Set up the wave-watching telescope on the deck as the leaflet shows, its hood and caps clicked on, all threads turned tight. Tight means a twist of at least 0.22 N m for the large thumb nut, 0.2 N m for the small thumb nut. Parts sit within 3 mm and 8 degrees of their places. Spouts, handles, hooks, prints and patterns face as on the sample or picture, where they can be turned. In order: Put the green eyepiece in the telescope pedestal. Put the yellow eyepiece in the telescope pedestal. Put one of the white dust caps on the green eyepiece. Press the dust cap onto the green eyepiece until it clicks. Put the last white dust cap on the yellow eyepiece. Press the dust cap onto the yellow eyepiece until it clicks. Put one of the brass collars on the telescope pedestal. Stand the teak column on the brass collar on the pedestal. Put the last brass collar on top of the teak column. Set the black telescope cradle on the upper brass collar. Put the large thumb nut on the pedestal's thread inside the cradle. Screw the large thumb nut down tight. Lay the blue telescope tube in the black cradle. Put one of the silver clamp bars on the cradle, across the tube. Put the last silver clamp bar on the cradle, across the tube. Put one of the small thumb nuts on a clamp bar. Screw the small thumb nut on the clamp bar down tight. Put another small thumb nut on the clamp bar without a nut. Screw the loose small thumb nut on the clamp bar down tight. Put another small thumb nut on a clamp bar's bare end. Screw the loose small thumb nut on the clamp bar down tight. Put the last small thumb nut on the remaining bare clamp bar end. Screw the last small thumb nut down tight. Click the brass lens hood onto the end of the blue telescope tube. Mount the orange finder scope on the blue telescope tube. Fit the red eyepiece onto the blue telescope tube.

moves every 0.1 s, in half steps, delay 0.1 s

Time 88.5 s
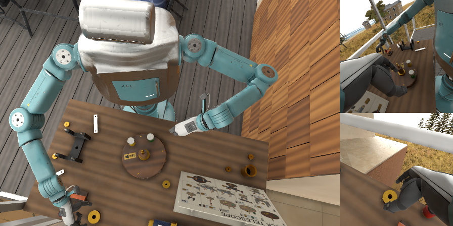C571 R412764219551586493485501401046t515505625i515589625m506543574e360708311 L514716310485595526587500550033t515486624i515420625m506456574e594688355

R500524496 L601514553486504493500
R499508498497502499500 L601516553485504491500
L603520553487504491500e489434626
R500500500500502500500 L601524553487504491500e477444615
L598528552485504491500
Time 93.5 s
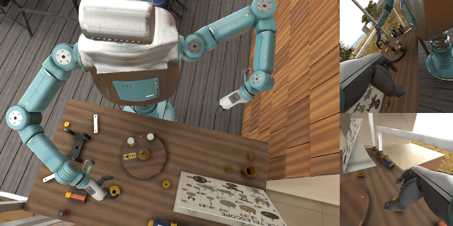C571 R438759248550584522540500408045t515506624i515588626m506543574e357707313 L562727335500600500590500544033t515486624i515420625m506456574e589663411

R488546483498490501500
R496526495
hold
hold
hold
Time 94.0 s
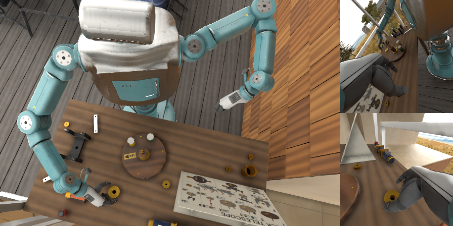C571 R435769243548584526547500412046t515505624i515589626m506543574e363713312 L562727335500600500590500544033t515486624i515420625m506456574e589663411

hold
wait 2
R500522500
R499542498t500504500i500498500
R502552499t500510500i500493500
R501544497t500513500i500489500
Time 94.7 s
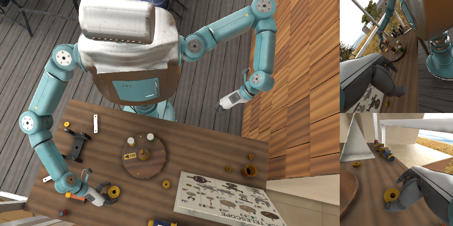C571 R434774243548584525547500412045t515506624i515588626m506543574e365715312 L562727335500600500590500544033t515486624i515420625m506456574e589663411

R500528500t500511500i500489500
Rt500499500i500501500
R500502500t500504499i500496499m500500498
Rt500512498i501487498m500500497
Rt501517497i502482497m500500497
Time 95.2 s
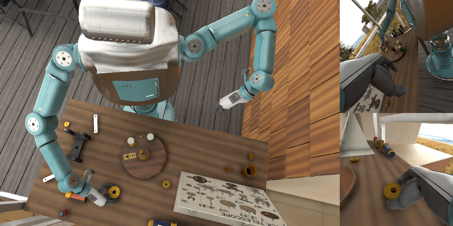C571 R434780243548584525547500412033t515514624i515581626m506543574e367718312 L562727335500600500590500544033t515486624i515420625m506456574e589663411

Ri502484498m500500497
Rt501521497i502480497m500500497
R502488499m500500497
R500468500m500500497
R504454505t502520496m500500497
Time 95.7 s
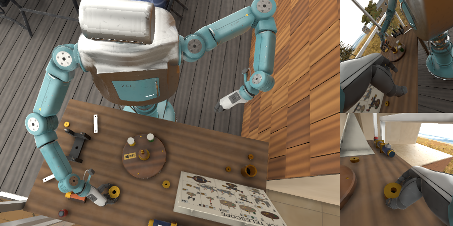C571 R434780243548584525547500412030t515516624i516579625m506543569e367718312 L562727335500600500590500544033t515486624i515420625m506456574e589663411

R512450517499498498500
R526446532t503520496m500500497e470470502
R537438547502496499500e466464502
R547434560e469464503
R551432565500496500500m500501498e475468503
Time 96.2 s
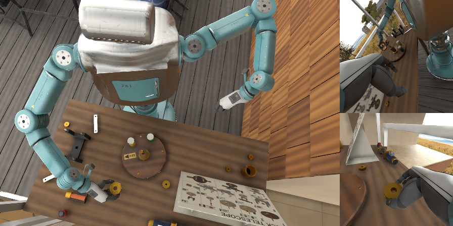C571 R439766249548584526548500412030t515517624i516580625m507544564e360711313 L562727334500600500590500544033t515486624i515420625m506456574e589663411

R551430565
R553434568502496499500
R555436568502496499500
R555438569502496499500
R556440571502496499500
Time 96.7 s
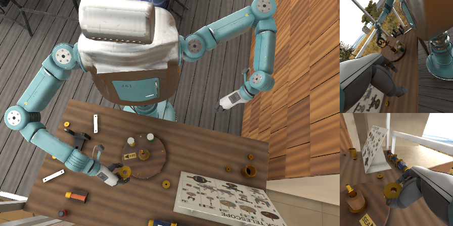C571 R452750266547584527551500414031t515516624i516580625m507545563e356705313 L562727335500600500590500544033t515486624i515420625m506456574e589663411

R557446573
R556460571500496500500
R551478565499496498500
R539498548
R520518526502498499500
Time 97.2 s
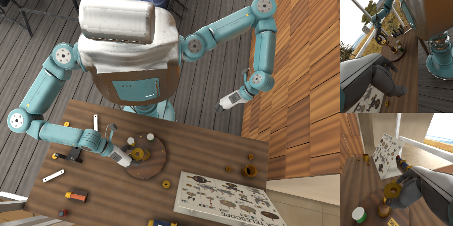C571 R466738284546584529553499415031t515516624i516580625m507545563e360705310 L562727335500600500590500544033t515486624i515420625m506456574e589663411

R507522510
R501514502
hold
hold
hold
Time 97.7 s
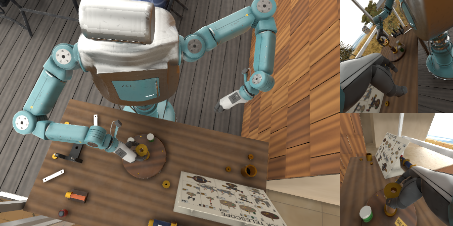C571 R469742288546584530554500416031t515516624i516580625m507545563e362708310 L562727334500600500590500544033t515486624i515420625m506456574e589663411

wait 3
R500500500
R498504501
R498508501501500502500
R498510501
R500510500
R500510500
